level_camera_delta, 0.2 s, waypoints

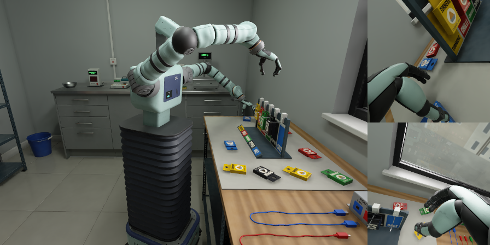R 375 107 976, 17 94 30, 90 -2 -43, 34, tips 12 16 104, 18 63 105, 3 63 105. L 482 472 1536, 9 99 -13, -85 14 51, 71, tips 13 3 105, 17 -81 106, 3 -81 106. Base. Camera 538, 0 33 94, 100 0 0

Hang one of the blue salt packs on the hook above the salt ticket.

R500500500500500500500t500500500i500500500m500500500 L505497524494487511500t500500500i500500500m500500500 B500500500
